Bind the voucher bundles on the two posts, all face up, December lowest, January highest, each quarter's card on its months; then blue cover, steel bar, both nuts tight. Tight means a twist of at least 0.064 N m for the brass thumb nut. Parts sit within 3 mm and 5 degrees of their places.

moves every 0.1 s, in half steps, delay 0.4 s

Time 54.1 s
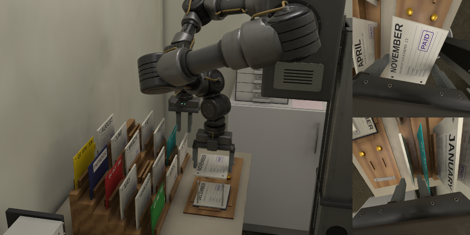C521 R508666636500600499402501518029e519560685 L532673577499600500598501482104e490580540

R500508500 L499500491501502502500
R502522499501498502500 L494502475
R502532499 L492502471498502501500
R503534498 L496504483
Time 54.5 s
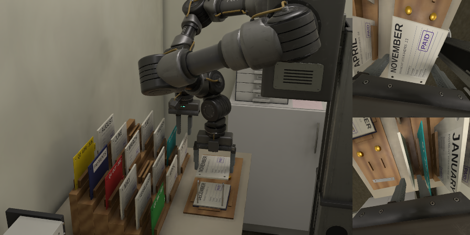C521 R508667636500600499402501518029e520562685 L533673577500600500599500483104e490581540

R502526499 L499506496
R503512500500500500500 L501510502
L501522502
L500542500
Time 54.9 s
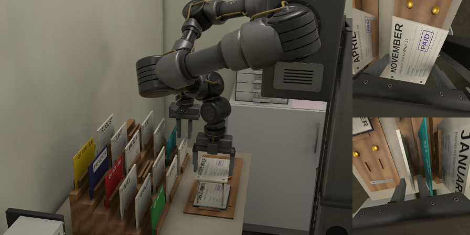C521 R508673636500600500401500517029e520565684 L532674573499600499598500481104e489581537

L499560498e515536490
L499576498e520542491
L500574500e523548484
L500554500e520548476
